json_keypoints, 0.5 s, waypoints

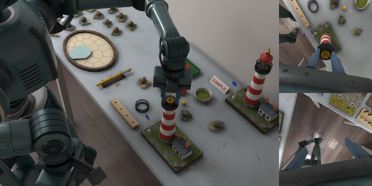R 347 -333 1176, 0 0 -100, 0 -100 0, 110. L 481 108 1026, -1 0 -100, 99 16 -1, 32. Base. Camera 583 -626 1850, -18 66 -73, 97 26 -1
{"right": {"points": [347.0, -332.6, 1295.8, 347.0, -267.5, 1175.8, 347.0, -397.5, 1175.8]}, "left": {"points": [481.7, 107.7, 1146.0, 506.4, 112.1, 1025.8, 454.9, 103.8, 1026.3]}, "base": [0.0, 0.0, 0.000]}

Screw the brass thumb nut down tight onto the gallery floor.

{"right": {"points": [347.0, -332.5, 1295.9, 347.0, -267.5, 1175.9, 347.0, -397.5, 1175.9]}, "left": {"points": [480.8, 107.7, 1146.4, 491.1, 94.2, 1026.3, 469.9, 121.8, 1026.5]}, "base": [-0.6, -0.1, 0.001]}
